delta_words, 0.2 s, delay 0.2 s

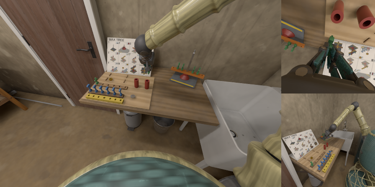R 61 314 601, 20 77 60, -95 0 32, 7. Base. Camera 477, 0 69 72, 100 0 0

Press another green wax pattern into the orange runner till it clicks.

R right 103 up 5 near 1 cw 2 close 7 B500500500
